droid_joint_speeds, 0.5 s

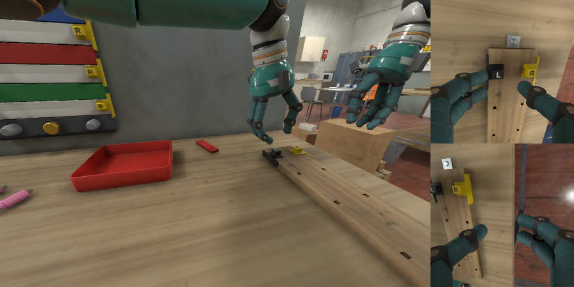R joints 77 65 -54 67 -79 95 -86, 544 -334 964, -9 26 -96, 25 -93 -28, 37, tips 0 -28 146, 12 27 147, -12 26 147. L joints 96 11 -63 55 -98 79 -14, 537 -143 936, 6 -26 -96, 25 -93 27, 37, tips 0 28 145, 12 -26 147, -12 -27 146. Torso joints 471. Base. Head 0 24. Camera 200 0 1056, 91 0 -41, 0 -100 0

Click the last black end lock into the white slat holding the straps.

[0.06, -0.09, -0.02, -0.21, -0.04, 0.03, -0.11, 0.71, 0.000, 0.000, 0.000, 0.000, 0.000, 0.000, 0.000, 0.000, 0.000, -0.01, 0.00, 0.01, 0.00, 0.01, -0.01, -0.02, 0.70, 0.000, 0.000, 0.000, 0.000, 0.000, 0.000, 0.000, 0.000, 0.000, 0.000, 0.000, 0.000, 0.000, 0.00, 0.00]
